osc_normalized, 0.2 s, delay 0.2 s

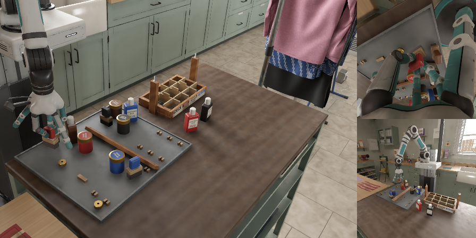R 427 -199 990, 0 0 -100, -18 98 0, 15, tips 0 -17 146, 103 -33 138, 8 13 146, -8 13 146, -103 -33 138. Base. Camera 1215 -725 1683, -43 70 -57, 82 57 9

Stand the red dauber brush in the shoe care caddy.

[0.069, 0.275, 0.200, 0.004, 0.005, 0.177, 1.00, 0.000, 0.000, 0.000, -0.026, 0.006, 0.012, 0.000, 0.000, 0.000, 0.000, 0.000, 0.000, -0.004, -0.006, -0.008, 0.000, 0.000, 0.000]
